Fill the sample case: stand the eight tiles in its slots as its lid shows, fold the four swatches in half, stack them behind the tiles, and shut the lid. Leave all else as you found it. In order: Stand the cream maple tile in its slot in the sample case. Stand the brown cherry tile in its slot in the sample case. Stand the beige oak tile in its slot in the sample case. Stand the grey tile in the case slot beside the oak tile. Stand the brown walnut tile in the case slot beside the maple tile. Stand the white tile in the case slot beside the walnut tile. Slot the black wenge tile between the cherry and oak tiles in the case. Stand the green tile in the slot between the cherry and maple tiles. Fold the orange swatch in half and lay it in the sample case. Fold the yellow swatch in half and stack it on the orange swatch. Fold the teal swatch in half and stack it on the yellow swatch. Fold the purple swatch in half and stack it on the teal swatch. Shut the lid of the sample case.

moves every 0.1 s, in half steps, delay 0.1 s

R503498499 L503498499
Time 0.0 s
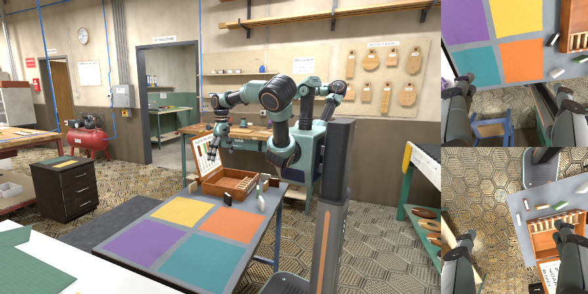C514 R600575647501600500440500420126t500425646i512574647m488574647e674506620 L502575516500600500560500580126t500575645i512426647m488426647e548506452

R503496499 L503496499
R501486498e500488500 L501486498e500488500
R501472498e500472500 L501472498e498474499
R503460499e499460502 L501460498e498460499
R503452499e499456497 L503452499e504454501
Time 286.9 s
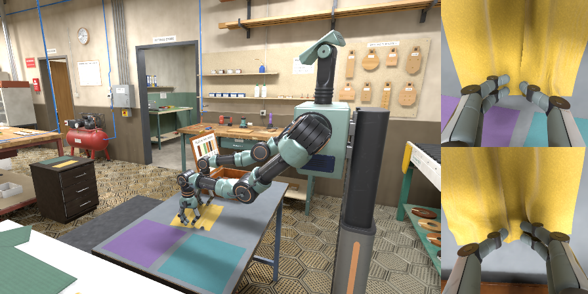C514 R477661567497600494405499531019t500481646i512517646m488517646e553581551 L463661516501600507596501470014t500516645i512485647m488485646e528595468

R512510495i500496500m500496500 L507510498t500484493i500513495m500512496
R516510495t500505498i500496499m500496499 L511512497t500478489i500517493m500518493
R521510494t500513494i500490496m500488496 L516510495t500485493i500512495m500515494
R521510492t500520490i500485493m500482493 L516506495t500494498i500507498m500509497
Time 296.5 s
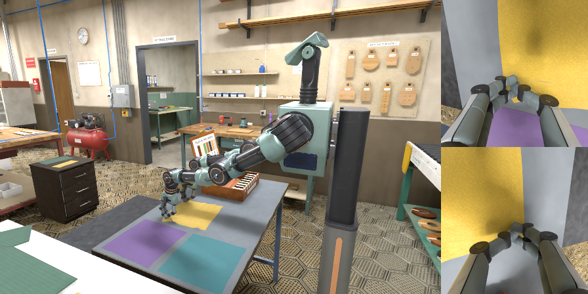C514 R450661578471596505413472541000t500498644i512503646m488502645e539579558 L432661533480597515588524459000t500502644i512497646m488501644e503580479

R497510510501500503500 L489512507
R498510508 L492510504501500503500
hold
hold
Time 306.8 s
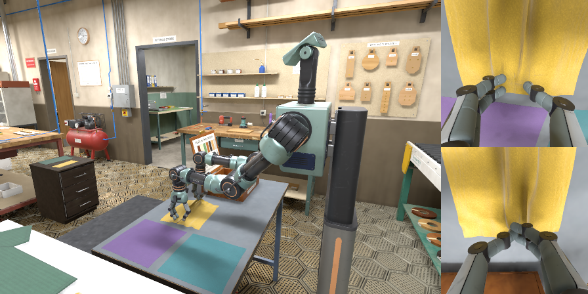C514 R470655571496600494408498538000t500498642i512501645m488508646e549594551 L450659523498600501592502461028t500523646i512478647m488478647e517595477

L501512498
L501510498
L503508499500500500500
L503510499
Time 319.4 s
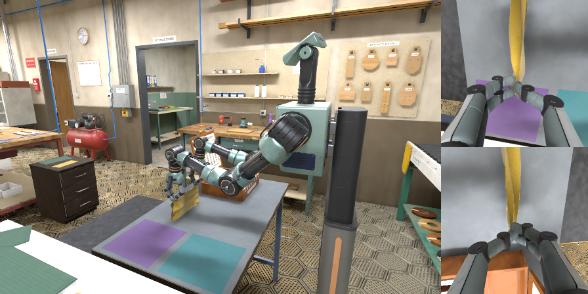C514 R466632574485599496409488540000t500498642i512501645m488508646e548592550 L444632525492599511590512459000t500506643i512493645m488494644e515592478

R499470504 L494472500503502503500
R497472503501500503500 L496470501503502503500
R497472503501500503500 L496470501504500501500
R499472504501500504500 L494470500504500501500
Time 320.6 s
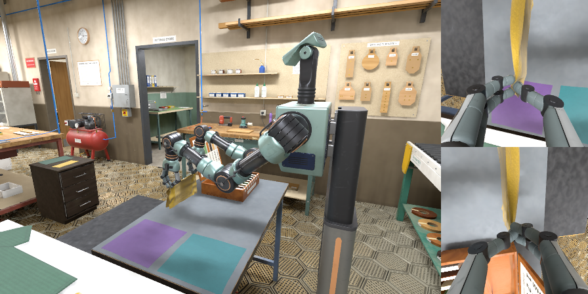C514 R462616576478598497411481541000t500498642i512501645m488507646e545588552 L440616527488598518589519459000t500506643i512493645m488494644e510588479

R497474503 L496472501503500503500
R499482502 L498482499
hold
hold
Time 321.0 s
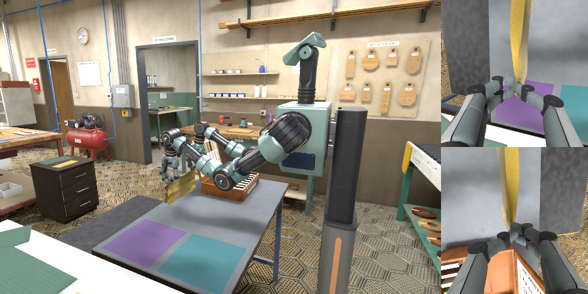C514 R462612577477597498412480542000t500498642i512501645m488507646e544587553 L438611527486597520589521459000t500506643i512493645m488494644e509587479

hold
hold
hold
hold
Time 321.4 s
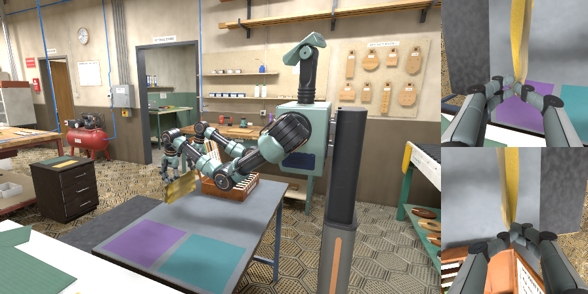C514 R462612577477597498412480542000t500498642i512501645m488507646e544587553 L438612527486597520589521459000t500506643i512493645m488494644e509587479

hold
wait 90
B500498500
B499491500
B497481500
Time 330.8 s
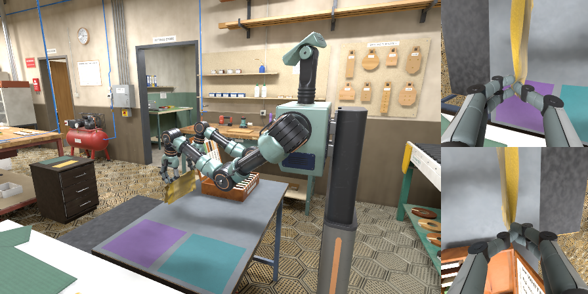C514 R462612577477597498411480542000t500498642i512501645m488507646e544587554 L439612528487597520589521459000t500506643i512493645m488494644e510587480

B495471500
B494461500
B493451500
B492445500
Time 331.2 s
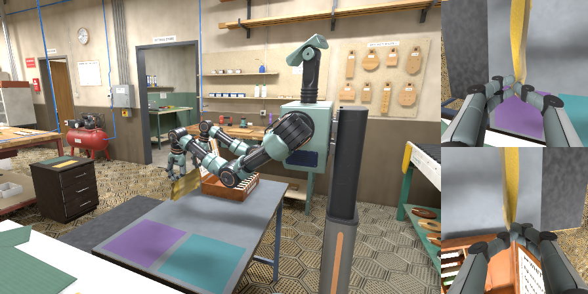C514 R471611590477597498411480542000t500498642i512501645m488507646e553587566 L448612541486597520589521459000t500506643i512493645m488494645e519587493

B490439500
B490434500
B489431501
B489430500
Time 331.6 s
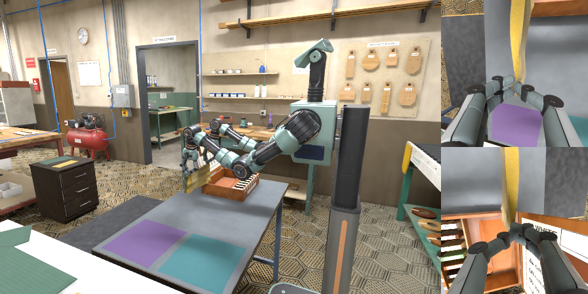C514 R485612612477597498411480542000t500498642i512501645m488507646e567587588 L462611563486597520589521459000t500506643i512493645m488494644e533587515

B489427500
B490430500
B490434500
B490436500
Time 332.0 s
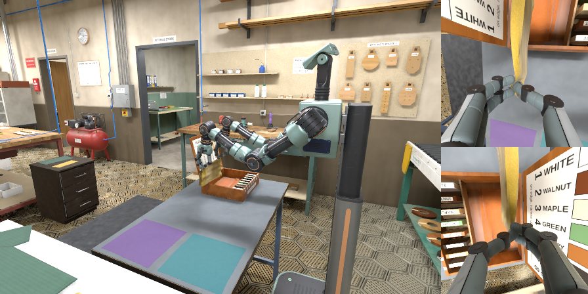C514 R502612637477597498411480542000t500498642i512501645m488507646e584587613 L479612588486597520589521459000t500506643i512493645m488494644e550587539

B491443500
R503496497 B492451500
B493457500
B495467500
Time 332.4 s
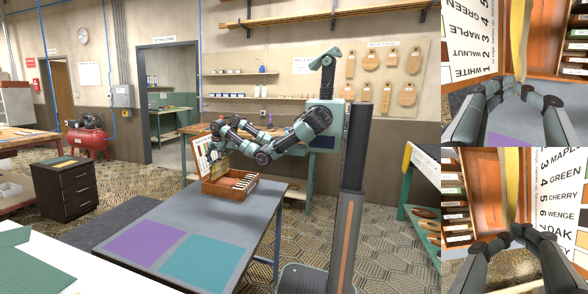C514 R514612655476597498411480542000t500498642i512501645m488507646e596587630 L491611606486597519589521459000t500506643i512493645m488494644e562587557

B497477500
B498488500
hold
hold
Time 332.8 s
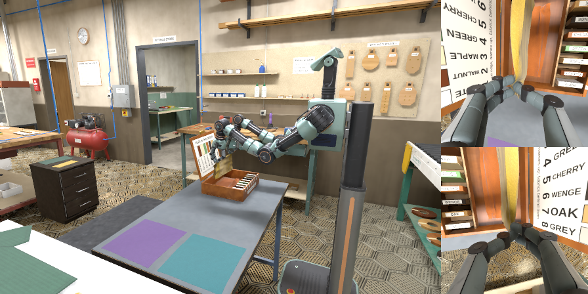C514 R518612660477597498411480542000t500498642i512501645m488507646e600587636 L495612611486597519589521459000t500506643i512493645m488494644e566587562

hold
hold
hold
R504498501
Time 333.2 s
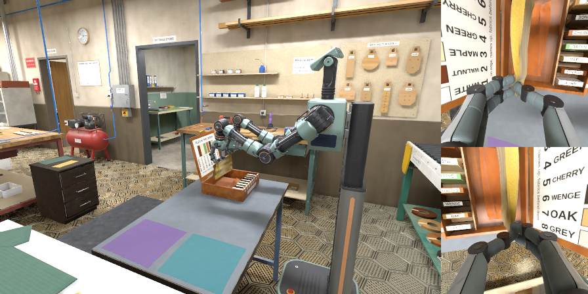C514 R517612660477597498411480542000t500498642i512501645m488507646e600587636 L494612610486597520589521459000t500506643i512493645m488494644e566587562

hold
hold
hold
hold
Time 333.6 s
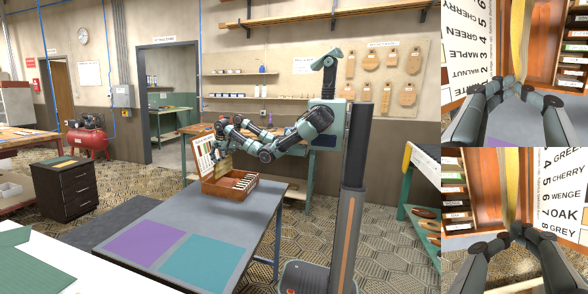C514 R517611659477597498411480542000t500498642i512501645m488507646e600587636 L494612610486597520589521459000t500506643i512493645m488494644e566587562

hold
hold
hold
hold
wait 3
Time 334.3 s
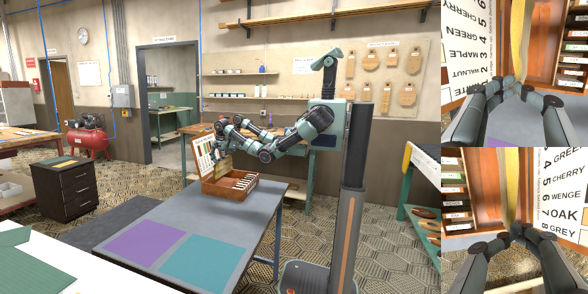C514 R517611660477597498411480542000t500498642i512501645m488507646e600587635 L494612610486597520589521459000t500506643i512493645m488494644e566587562

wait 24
R491508508501500503500 L489508507501500503500
R478520516503500505500 L477518514500500506500
R473526519505500506500 L471526518500500506500
R474526517505500506500 L474526517500500506500
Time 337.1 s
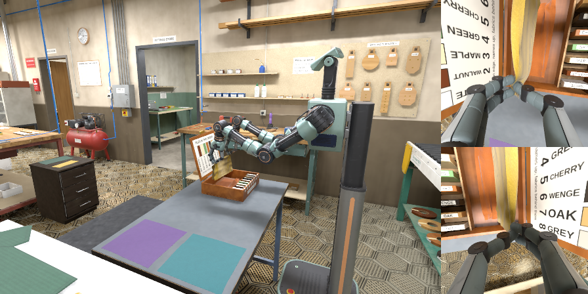C514 R514615662474597499412477541000t500498642i512501645m488507646e599586637 L491615613484597520588523459000t500506643i512493645m488494644e564586562

R479526514 L477526514501500504500
R482528511503500503500 L482526509501500504500
R487528508 L487526506
R490530505 L491530503501500503500
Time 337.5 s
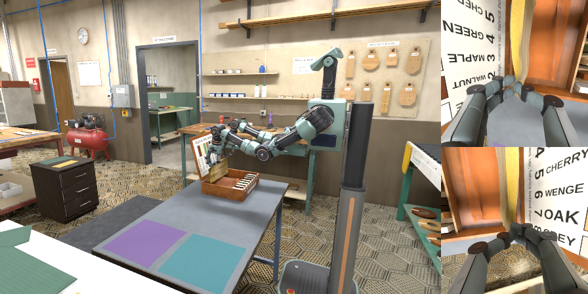C514 R509621665473596501412475541000t500497642i512501645m488507646e598585639 L486621616482596520588525459000t500506643i512493645m488494644e563584562

R492530504 L491530503
R495530503 L493530502
R497528503 L496528501
R499526502 L500526500
